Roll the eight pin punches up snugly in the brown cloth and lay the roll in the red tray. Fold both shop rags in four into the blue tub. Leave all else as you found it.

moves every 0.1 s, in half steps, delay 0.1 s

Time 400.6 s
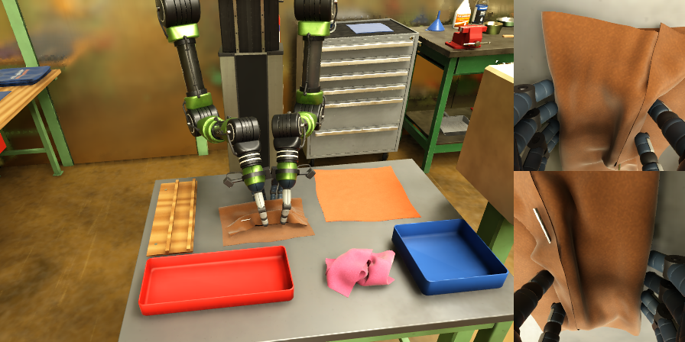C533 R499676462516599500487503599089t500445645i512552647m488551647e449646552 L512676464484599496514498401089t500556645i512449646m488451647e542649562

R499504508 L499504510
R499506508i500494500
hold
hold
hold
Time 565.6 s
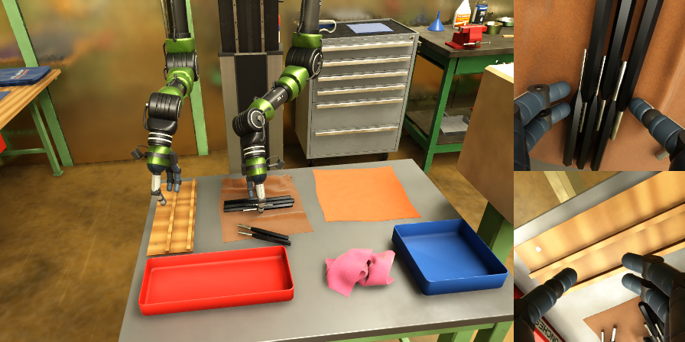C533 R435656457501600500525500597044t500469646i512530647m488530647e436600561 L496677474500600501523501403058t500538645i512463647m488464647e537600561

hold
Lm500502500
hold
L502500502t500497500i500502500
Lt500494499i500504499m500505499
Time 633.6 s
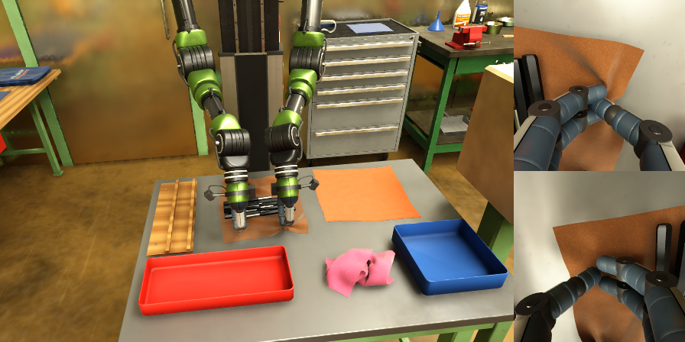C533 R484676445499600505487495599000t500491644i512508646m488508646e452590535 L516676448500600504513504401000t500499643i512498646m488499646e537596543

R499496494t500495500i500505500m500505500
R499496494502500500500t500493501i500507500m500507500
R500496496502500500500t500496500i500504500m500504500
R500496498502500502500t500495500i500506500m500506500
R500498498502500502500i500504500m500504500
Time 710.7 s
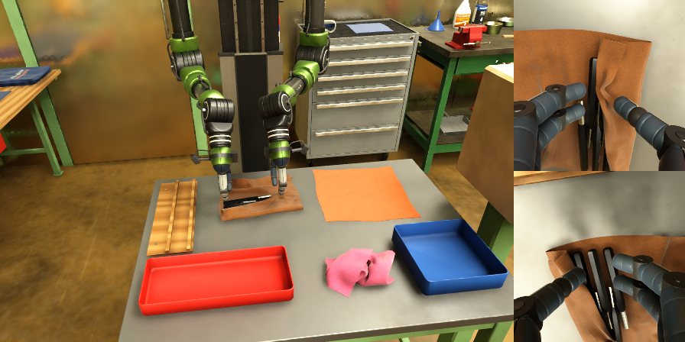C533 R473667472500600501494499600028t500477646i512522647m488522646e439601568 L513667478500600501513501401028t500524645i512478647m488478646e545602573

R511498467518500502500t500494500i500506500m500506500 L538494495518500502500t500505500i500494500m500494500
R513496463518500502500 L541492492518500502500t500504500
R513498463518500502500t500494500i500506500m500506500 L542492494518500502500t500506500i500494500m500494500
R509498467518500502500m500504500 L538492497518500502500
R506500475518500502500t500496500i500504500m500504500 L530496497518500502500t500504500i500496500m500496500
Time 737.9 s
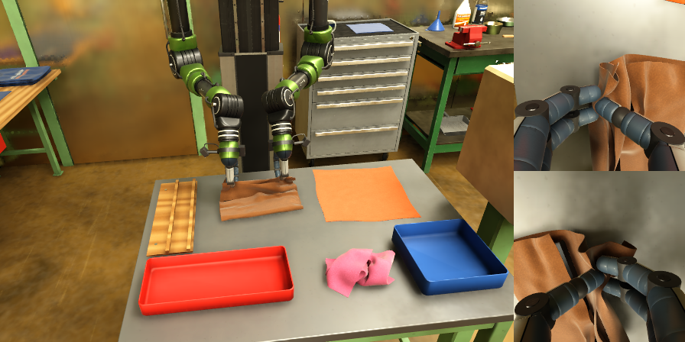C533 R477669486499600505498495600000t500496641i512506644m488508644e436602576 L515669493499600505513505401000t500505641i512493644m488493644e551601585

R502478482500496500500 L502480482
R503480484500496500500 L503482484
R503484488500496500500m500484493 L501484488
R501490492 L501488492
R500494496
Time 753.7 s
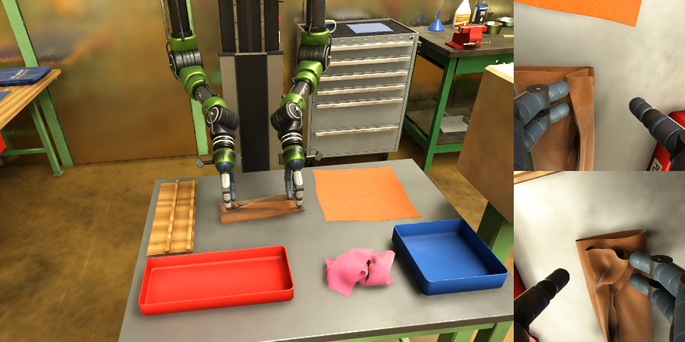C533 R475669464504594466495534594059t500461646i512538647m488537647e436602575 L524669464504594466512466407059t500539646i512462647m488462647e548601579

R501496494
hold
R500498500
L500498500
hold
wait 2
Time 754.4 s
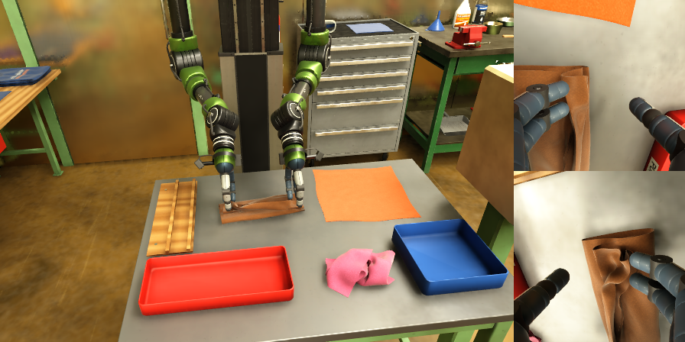C533 R476668462504594466495534594059t500461646i512538647m488537647e437602574 L524668463504594466512466407059t500539646i512462647m488462647e547602578

R500498500 L496500502
R500498498 L490500505
R502496496 L484502505
R501496492 L478502506
R501494490 L474502506
R501496488 L472502504
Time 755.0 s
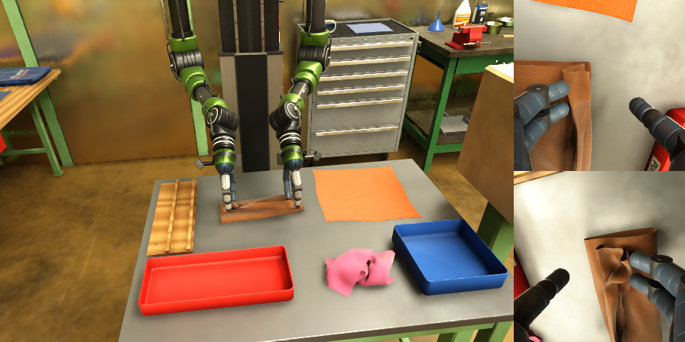C533 R476668462504594466495534594059t500461646i512538647m488537647e437602573 L522668463504594466512466407059t500539646i512462647m488462647e547602578

R501494488 L472502502
R501496490 L472502498
R501494490 L474502496
R501496488 L475502492
R503496488 L479502490
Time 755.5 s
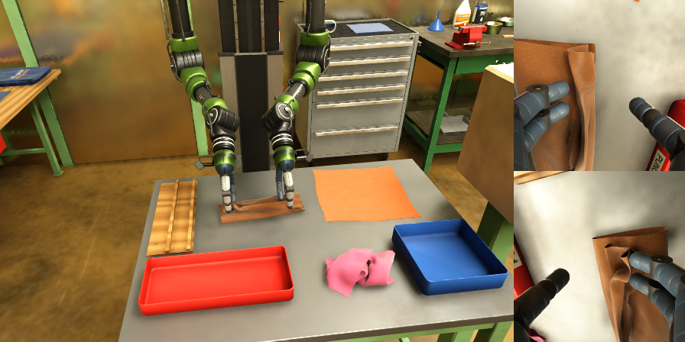C533 R476667459504594466495534594059t500461646i512538647m488537647e438601571 L517669463504594466512466407059t500539646i512462647m488462647e547602575

R503496486 L485500487
R503496486 L491500487
R503496484 L497498488
R503496484 L499496486
R502498482 L501496486
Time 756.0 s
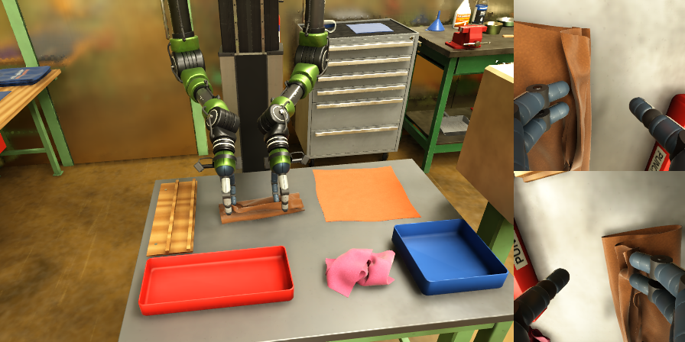C533 R476667456504594466495534594059t500461646i512538647m488537647e439601568 L514669461504594466512466407059t500539646i512462647m488462647e545602572

R502498482 L503496484
R502498480 L503498484
R502498480 L503496484
R502500480 L503496484
R502500480 L503494484
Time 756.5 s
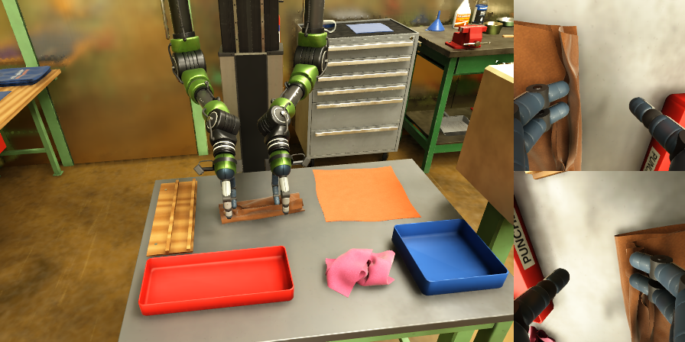C533 R477667452504594466495534594059t500461646i512538647m488537647e441601565 L514669457504594466512466407059t500539646i512462647m488462647e544601569

R504500478 L503496484
R502502480 L503496484
R502504478 L503498484
R502506478 L502500482
R504508476 L502502480
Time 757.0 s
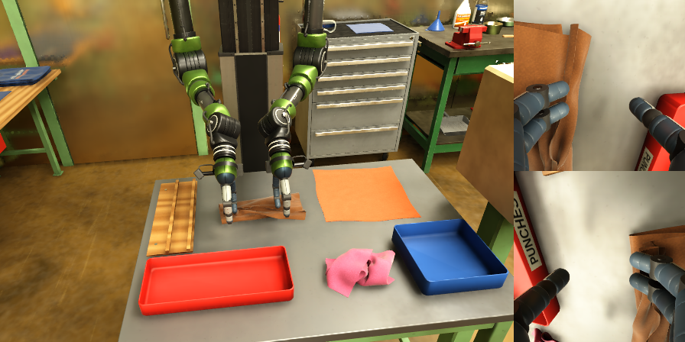C533 R477667447504594466495534594059t500461646i512538647m488537647e442600560 L515668454504594466512466407059t500539646i512462647m488462647e543601567

R504510476 L502504478
R504510476 L504506478
R504510480 L502506480
R503506484 L503506486
hold
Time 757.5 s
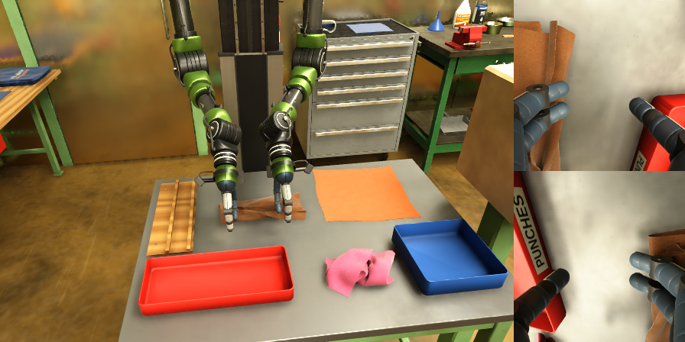C533 R478669442504594466495534594059t500461646i512538647m488537647e444599555 L515669449504594466512466407059t500539646i512462647m488462647e541601562

hold
R500500500
hold
hold
R500498502
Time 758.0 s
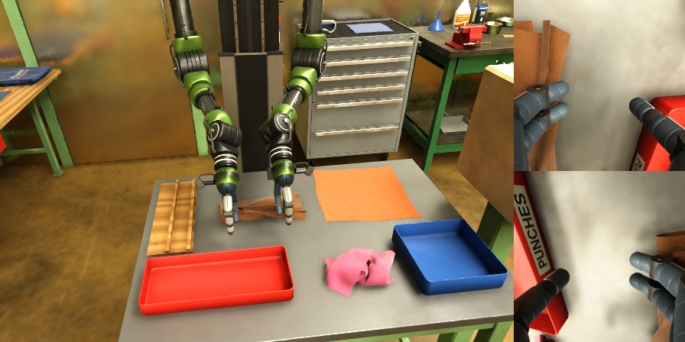C533 R478670441504594466495534594059t500461646i512538647m488537647e445598553 L515670448504594466512466407059t500539646i512462647m488462647e541601561

R500494502 L500496502
R501486506 L502488504
R501478508 L503480508
R501466512 L505470510
R501464516 L505466514
R502464520 L508468517
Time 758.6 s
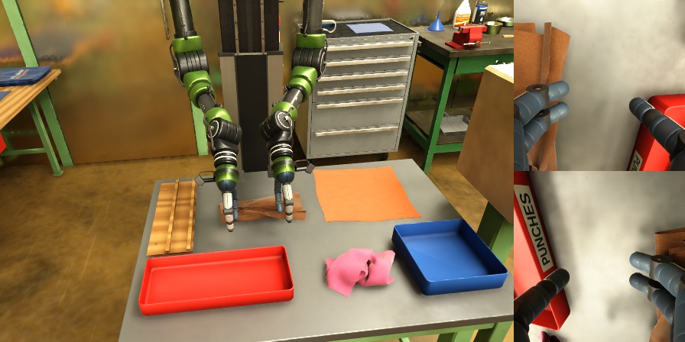C533 R479667441504594466495534594059t500461646i512538647m488537647e444599554 L516667448504594466512466407059t500539646i512462647m488462647e541601563

R502472526 L506474524
R501480532 L507482530
R500490544 L505490538
R501494554 L504492548
R501498562 L505494552
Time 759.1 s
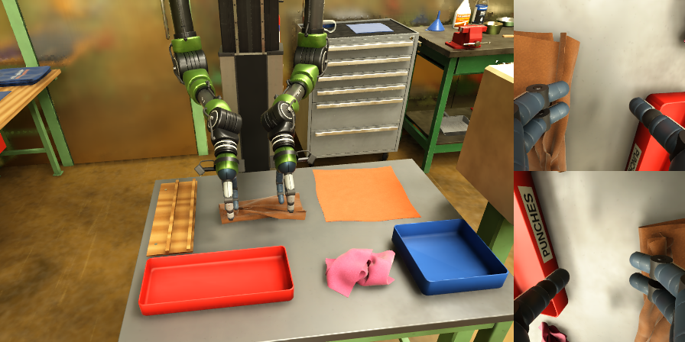C533 R479662446504594466495534594059t500461646i512538647m488537647e443600560 L517663453504594466512466407059t500539646i512462647m488462647e543601568

R501498562 L503496554
R501500558 L502500550
R499504552 L502504544
R498508546 L501508538
R498514542 L501512534
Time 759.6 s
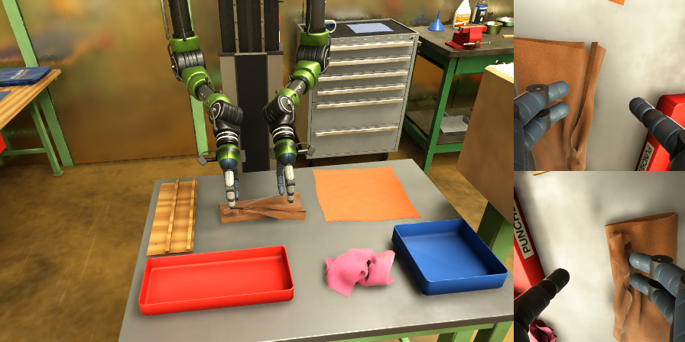C533 R479662458504594466495534594059t500461646i512538647m488537647e439601570 L518663463504594466512466407059t500539646i512462647m488462647e547602576

R497516536 L499512530
R498516528 L498512524
R498512520 L500510518
hold
R501502506
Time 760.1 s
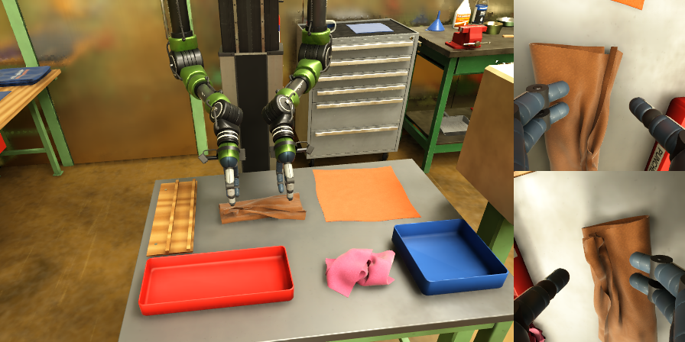C533 R479665464504594466495534594059t500461646i512538647m488537647e437602575 L518665468504594466512466407059t500539646i512462647m488462647e549601580

hold
hold
hold
R500502498 L496500498
R501506492 L489504493
R503512484 L482508481
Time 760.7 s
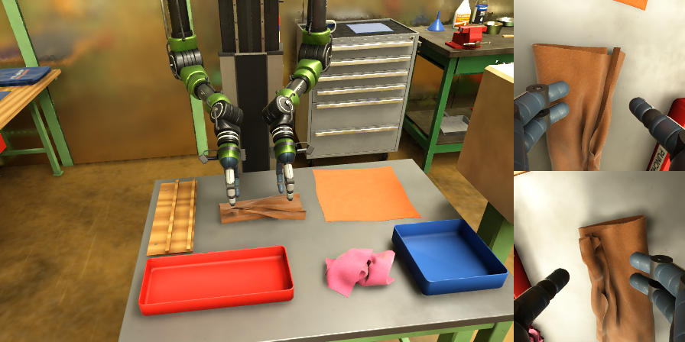C533 R479666465504594466495534594059t500461646i512538647m488537647e436602575 L517666468504594466512466407059t500539646i512462647m488462647e549601581

R504516476 L478512474
R504516474 L475514470
R502514474 L477512470
R502508478 L482508475
R502504480 L488504477
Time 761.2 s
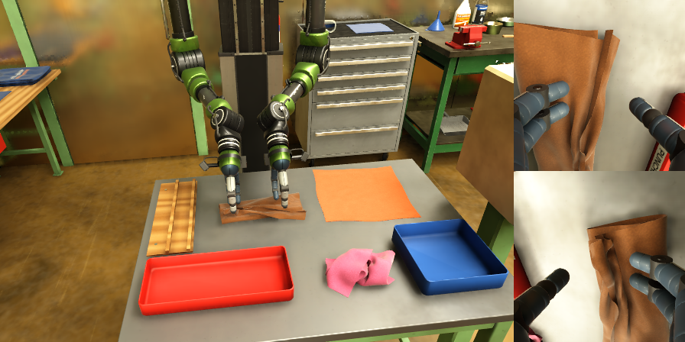C533 R479669460504594466495534594059t500461646i512538647m488537647e439601571 L513668463504594466512466407059t500539646i512462647m488462647e546602575

R503502484 L492502483
R503500484 L494502482
R503502486 L494502482
R503500486 L496502482
R503498486 L498502482
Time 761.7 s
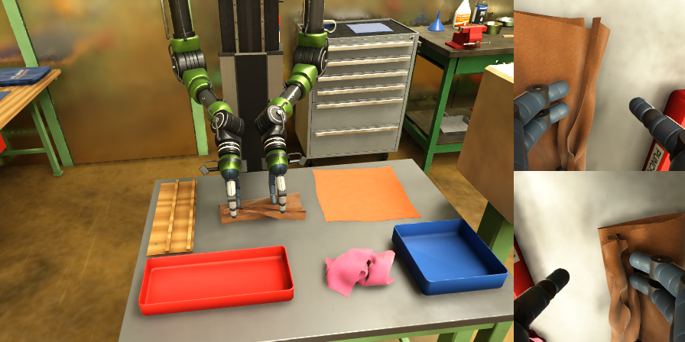C533 R480670456504594466495534594059t500461646i512538647m488537647e440601567 L512669459504594466512466407059t500539646i512462647m488462647e544601570

R503498486 L500500482
R501498488 L501500484
R501498488 L503500484
R503498488 L503500484
R503498486 L503500484
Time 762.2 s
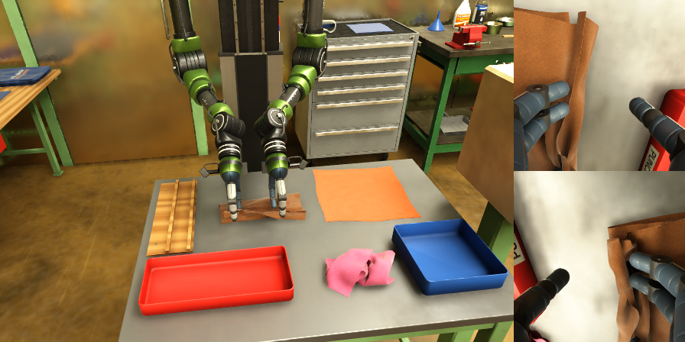C533 R480669453504594466495534594059t500461646i512538647m488537647e441601564 L512669455504594466512466407059t500539646i512462647m488462647e542601567

R503498486 L503502484
R501500486 L503502486
R501500486 L503504486
R501500486 L503504486
R503500486 L501504486
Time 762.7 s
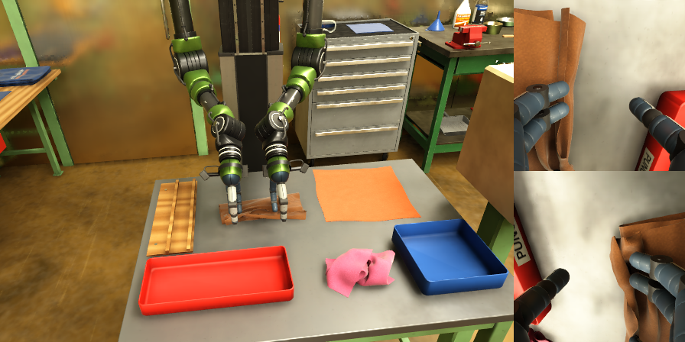C533 R481670450504594466495534594059t500461646i512538647m488537647e443600561 L512670451504594466512466407059t500539646i512462647m488462647e541601564

R503500486 L501504486
R503502488 L503504486
R501502488 L503504484
R501502488 L502504482
R501502486 L503506484
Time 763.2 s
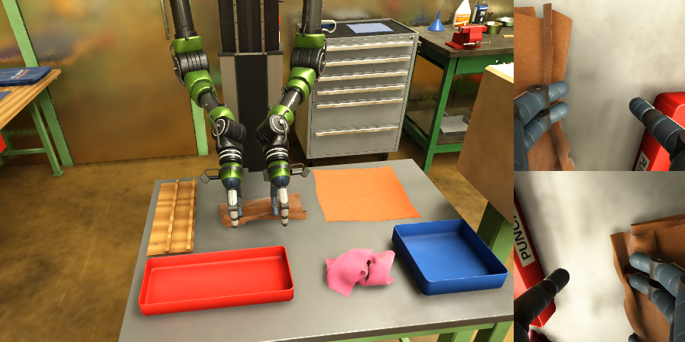C533 R481670447504594466495534594059t500461646i512538647m488537647e444599558 L513671448504594466512466407059t500539646i512462647m488462647e540600561

R501504488 L503506484
R503504488 L503506484
R503502488 L502506480
R503502488 L502506478
R501502488 L502506480
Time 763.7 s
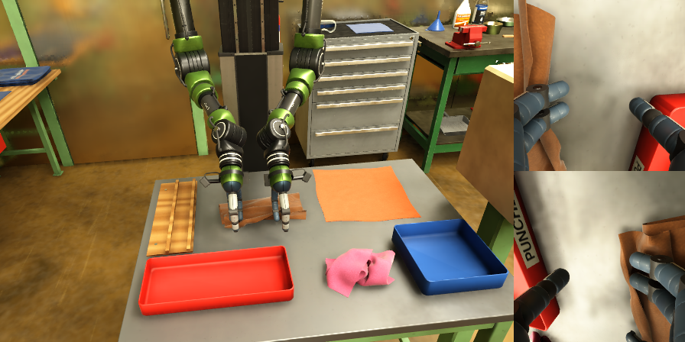C533 R481671444504594466495534594059t500461646i512538647m488537647e445599555 L513673444504594466512466407059t500539646i512462647m488462647e539600557

R501504490 L502504482
hold
L502500496
hold
hold
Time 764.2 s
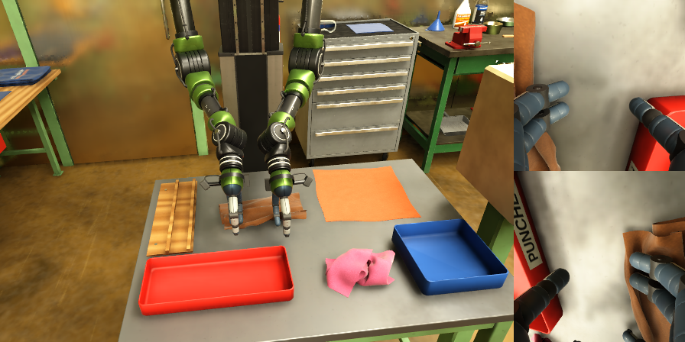C533 R482672442504594466495534594059t500461646i512538647m488537647e446598553 L514674441504594466512466407059t500539646i512462647m488462647e538599553

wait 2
R498500502 L500492502
R498502504 L504486504
R496506504 L506476505
R497508506 L511470507
R497508506 L513466509
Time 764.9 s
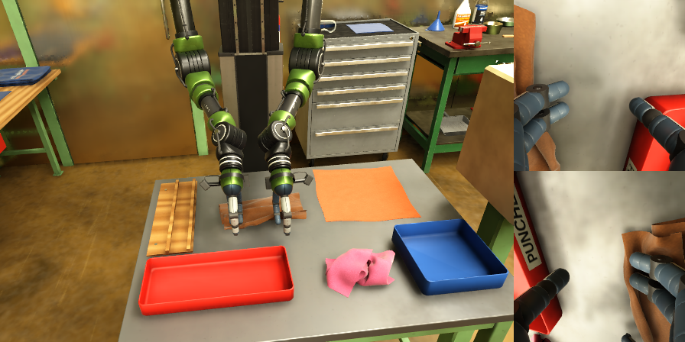C533 R482672442504594466495534594059t500461646i512538647m488537647e446598553 L514672441504594466512466407059t500539646i512462647m488462647e538599554

R498508504 L513468511
R498508504 L511472513
R500506502 L511478515
R500506502 L510482519
L510484523
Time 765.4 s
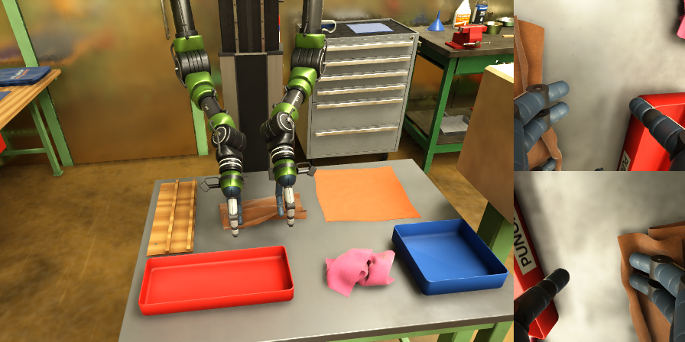C533 R481674443504594466495534594059t500461646i512538647m488537647e446598553 L516666443504594466512466407059t500539646i512462647m488462647e540600558

L510486527
R500500500 L509488529
R500500496 L507488530
R499500492 L505492530
R499500490i500501500 L503498532
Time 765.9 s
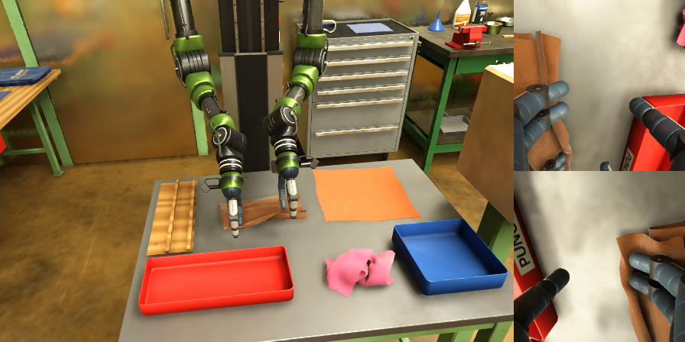C533 R481675442504594466495534594059t500461646i512537647m488537647e446598552 L518664448504594466512466407059t500539646i512462647m488462647e542601563

R499500490 L503502532
R499500488 L503506534
R499500488 L501508534
R499500488i500502500m500501500 L501510534
R499500490 L501512532
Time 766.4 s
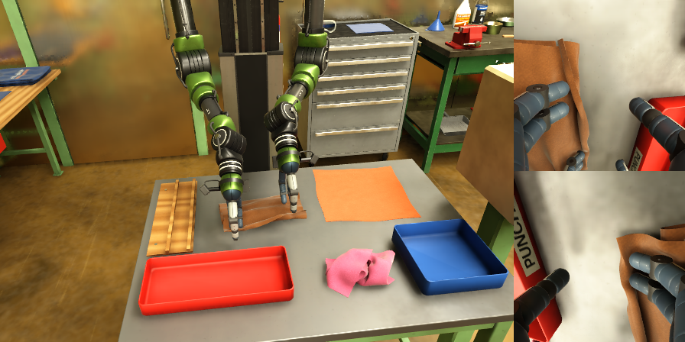C533 R481675440504594467495534594059t500461646i512537646m488537647e447597550 L519664454504594466512466407059t500539646i512462647m488462647e544601569

R499500492 L500510526
L500508520
Ri500501501 L499504512
hold
Rm500501500 L500500504
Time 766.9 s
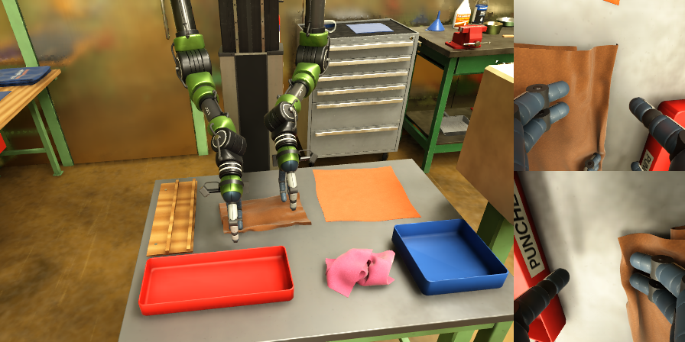C533 R481675438504594467495534594059t500461646i512538646m488538647e448596548 L519666459504594466512466407059t500539646i512462647m488462647e545602573

hold
hold
R499488506502498500500t500497500i500505501m500504500 L498498504504498502500t500503500i500497500m500497500
R501478512506498501500t500496500i500507501m500505500 L494496505508498501500t500504500i500496500m500496500
R502464520508498501500t500495500i500509500m500505500 L491494509512498503500t500505500i500495500m500495500
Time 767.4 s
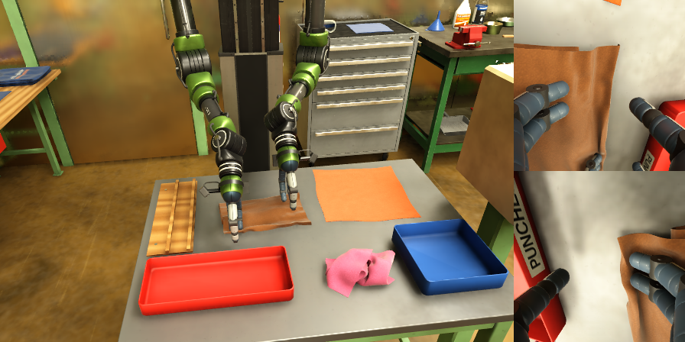C533 R481675438504594467495533594061t500461646i512538647m488539647e447596548 L519666459504594467512466407061t500539646i512462647m488462647e546602573

R504458528510496503500t500496500i500504499 L485492513514498503500
R505460536512496503500t500496500i500502499m500503500 L481490518516498503500t500504500i500496500m500496500
R505466540514496503500t500495500i500502500m500504500 L480490520516500503500t500504500i500496500m500496500
R504472544514496503500t500495500i500503500m500505500 L480492520516500503500t500505500i500495500m500495500
R502478548516496503500t500496500i500503500 L480494520516500503500i500496500
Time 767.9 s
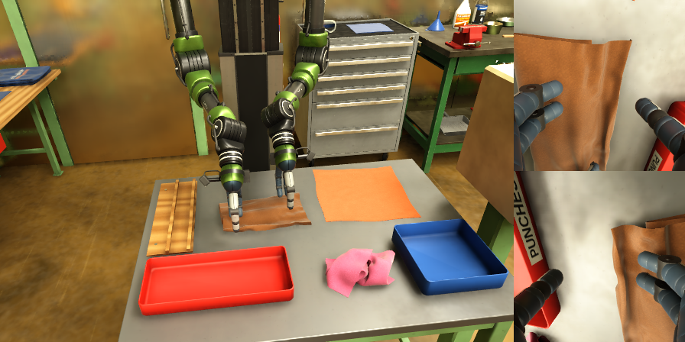C533 R482668443503596474492526596074t500454646i512546647m488545647e446598552 L516665461503597476514476404073t500546646i512456647m488456647e545602571

R502482550514496503500t500496500i500504500m500505500 L480496522516498503500t500504500i500496500m500496500
R503486552516496503500t500496500i500504500m500504500 L482498522514498501500t500504500i500496500m500496500
R503492554516496503500t500496500i500505500m500504500 L482498524514498501500
R501496556516494503500t500496500i500505500m500504500 L482498526514498503500t500504500i500496500m500496500
R499500560516496503500t500496500i500504500m500504500 L482498526514498503500
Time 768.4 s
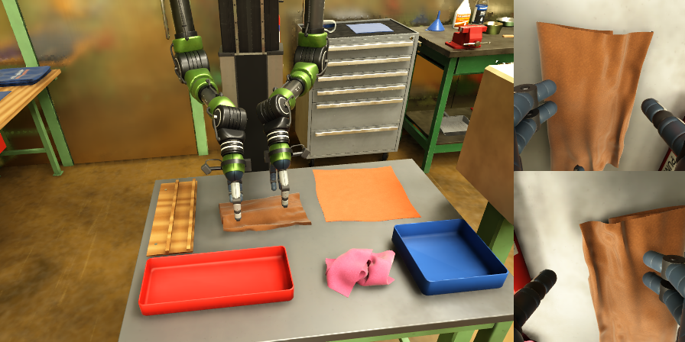C533 R482664453502599484489516598087t500447646i512551647m488551647e444599557 L513665466502599486515486402085t500552646i512450647m488450647e544601569

R499500558516496503500t500496500i500504500m500504500 L484498523514498503500t500504500i500496500m500496500
R500500550516496503500t500496500i500504500m500504500 L488498519514500501500
R499502540516496503500 L491498513512500501500
R500500524512496501500 L495498508510500501500
hold
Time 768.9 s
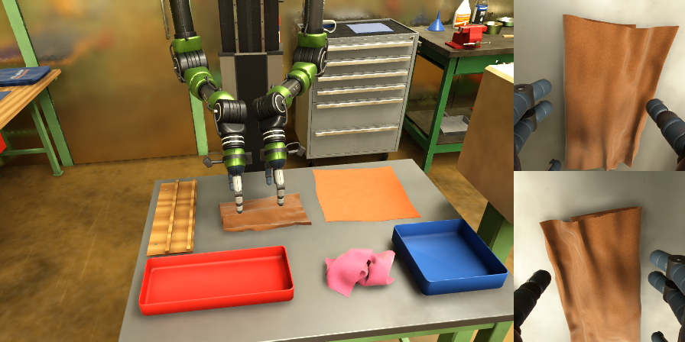C533 R482665464500600495486505599098t500442646i512557647m488557647e443600562 L510665470501600495516495401094t500556646i512446647m488445647e543601568

hold
hold
hold
hold
R500498502
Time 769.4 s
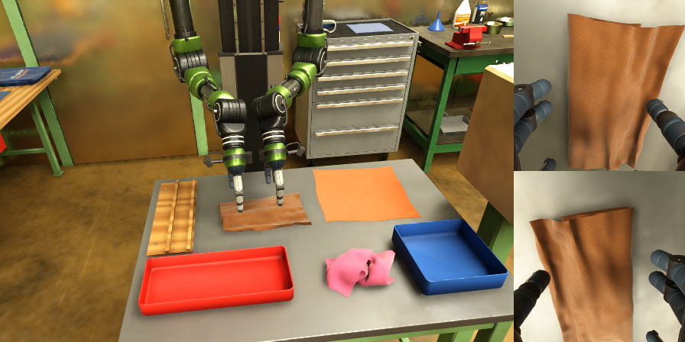C533 R482665465500600498485502599099t500441646i512558647m488557647e443600562 L509665470500600498516498401094t500556646i512445647m488445647e543601567

L500500502
hold
R502500502 L502500504
R504500504 L506500505 B501498500
R511500507 L511498507 B502496500
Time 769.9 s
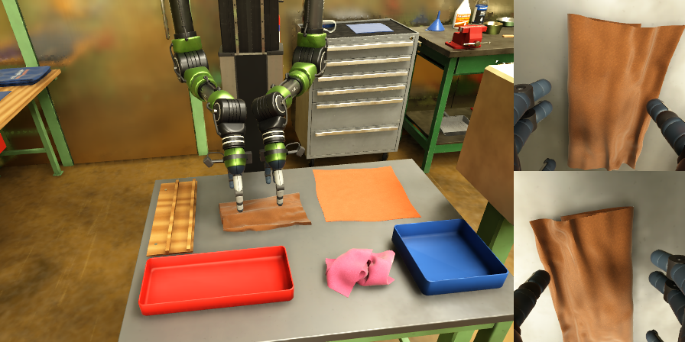C533 R482665465500600498485502599099t500441646i512558647m488557647e443600562 L509665470500600498516498401094t500556646i512445647m488445647e543601567

R515498509 L515498509 B503493500
R517498511 L517498509 B504492500
R521498512 L521500512 B505490500
R525498514 L525500514 B506489500
R532500517 L532500517 B507487500
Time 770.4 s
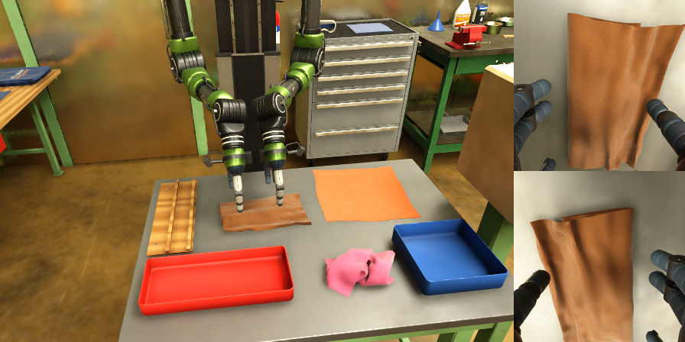C533 R482665465500600498485502599099t500441646i512558647m488557647e440600560 L509665470500600498516498401094t500556646i512445647m488445647e540601568

R534500519 L534498519 B507486500
R536500519 L536500521 B507486500
R536498519 L536498519 B507485500
R538498521 L538498521 B507485500
R538498521 L538498519 B507485500
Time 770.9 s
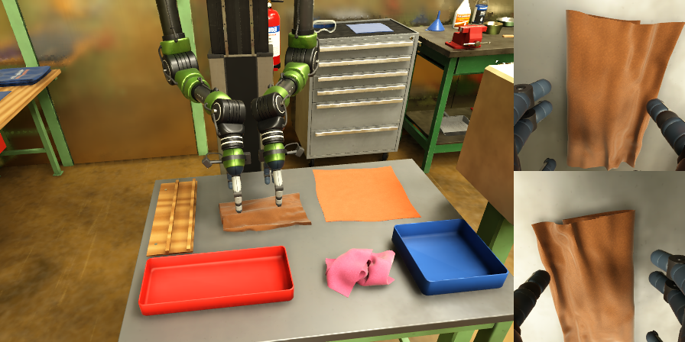C533 R481665465500600498485502599099t500441646i512558647m488557647e434600557 L509665470500600498516498401094t500556646i512445647m488445647e535602569

R536498519 L536498519 B507486500
R536498519 L536500519 B507487500
R533500515 L534500517 B506488500
R529500515 L529498515 B505490500
R525498514 L525500514 B504491500
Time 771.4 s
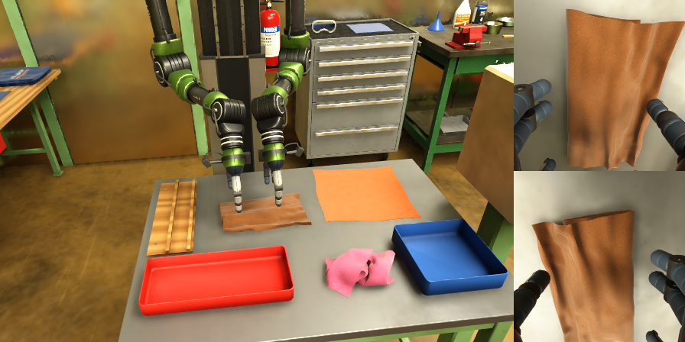C533 R481665465500600498485502599099t500441646i512558647m488557647e429600553 L509665470500600498516498401094t500556646i512445647m488445647e530601571

R521498514 L521498512 B504493500
R517498511 L517498511 B503494500
R511500507 B502496500
L506500505
hold
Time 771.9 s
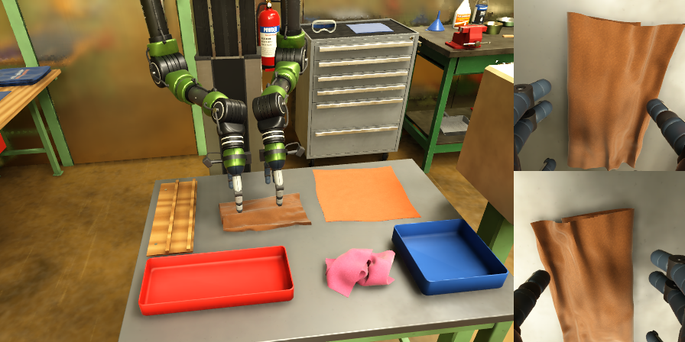C533 R482665465500600498485502599099t500441646i512558647m488557647e426600551 L509665470500600498516498401094t500556646i512445647m488445647e526601572

R502498502
hold
hold
hold
L498498500
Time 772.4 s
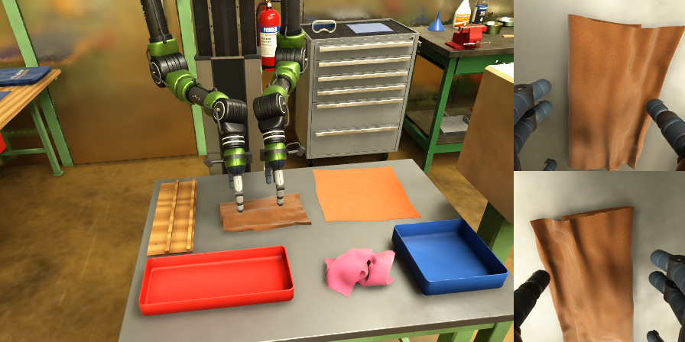C533 R482665465500600498485502599099t500441646i512558647m488557647e426599551 L510665470500600498516498401094t500556646i512445647m488445647e526601573

hold
hold
hold
hold
hold
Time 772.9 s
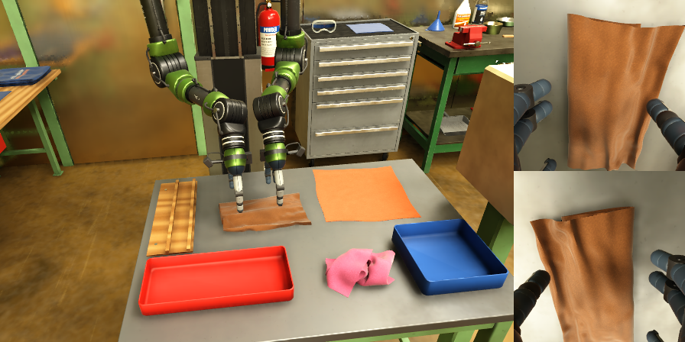C533 R482665465500600498485502599099t500441646i512558647m488557647e426599551 L509665470500600498516498401094t500556646i512445647m488445647e526601573

R498498502e500512500 Le500512500
Re500520500 Le500520500
Re498530500 L498496502e500528502
R500496502e500534500 Le500534500
Re500538500 Le500538500
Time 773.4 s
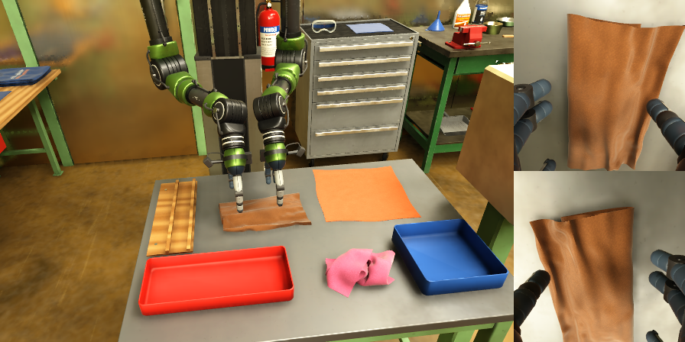C533 R482665465500600498485502599099t500441646i512558647m488557647e426602551 L509665470500600498516498401094t500556646i512445647m488445647e526604573

Re500544500 Le500544500
Re500548498 L500498502e500550498
Re502552498 Le500554496
Re502554496 Le499556494
Re504554496 Le497556494
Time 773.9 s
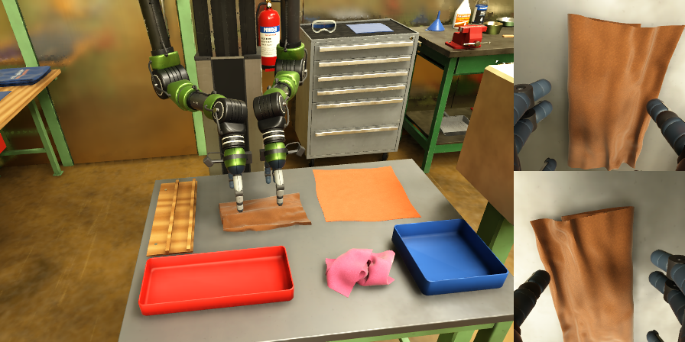C533 R482665465500600498485502599099t500441646i512558647m488557647e426611551 L509664470500600498516498401094t500556646i512445647m488445647e527612573

Re503554494 Le497556492
Re505554494 Le497556490
Re505554492 Le497556490
Re507554491 Le497556488
Re507554489 L498500502e497556486
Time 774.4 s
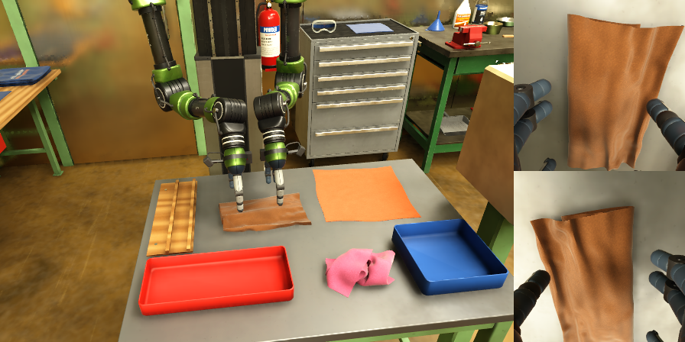C533 R482665465500600498485502599099t500441646i512558647m488557647e426621551 L510664470500600498516498401094t500556646i512445647m488445647e526623572

Re507554489 Le497558484
R498500502e509550489 Le497554484
Re507542489 Le497546484
Re507534491 L500500502e497538486
Le497528490
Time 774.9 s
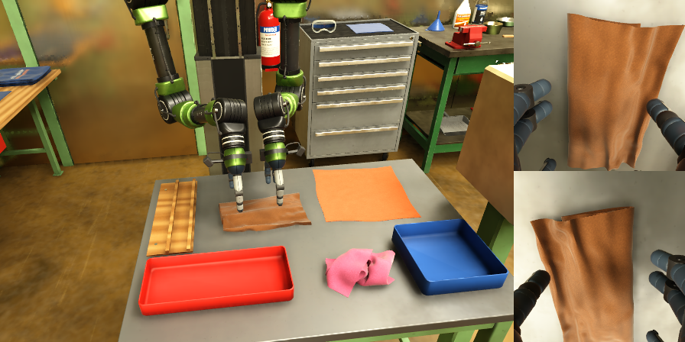C533 R482665465500600498485502599099t500441646i512558647m488557647e428632549 L509664470500600498516498401094t500556646i512445647m488445647e526634569

R500500502
Re504512496 Le499514494
hold
hold
hold
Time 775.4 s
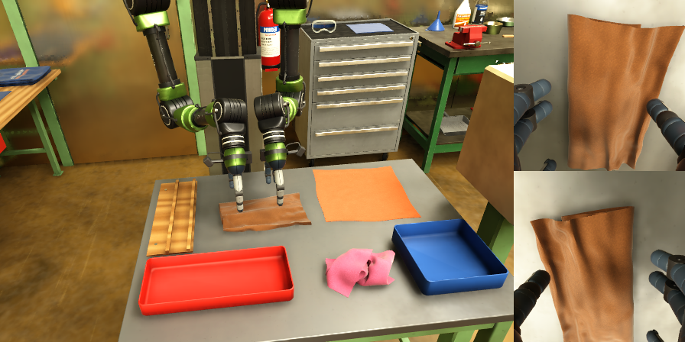C533 R482665465500600498485502599099t500441646i512558647m488557647e429635548 L510665470500600498516498401094t500556646i512445647m488445647e525638568

hold
R498508502 L498508502
R496518502502500500500 L498516502
R496530500 L498530502502500500500
R496540500 L498538500
R496542500502502500500 L498542502
